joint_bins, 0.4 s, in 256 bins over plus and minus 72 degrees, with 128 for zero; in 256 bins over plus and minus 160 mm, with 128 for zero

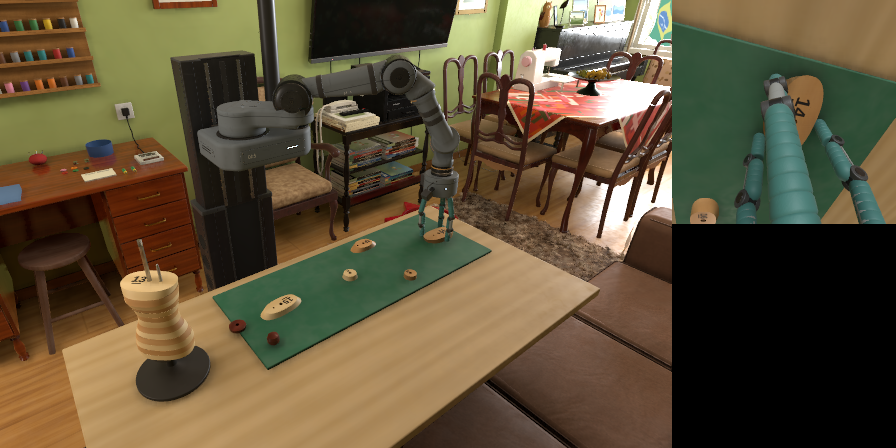R joints -46 -7 71 79 -13 33 -99, 439 455 822, 5 -1 -100, 53 85 2, 76. Torso joints 866. Base. Camera 1224 -502 1526, -71 51 -49, 58 81 -1

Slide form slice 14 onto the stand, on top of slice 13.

128 128 125 130 128 129 128 132 128 128 128 128
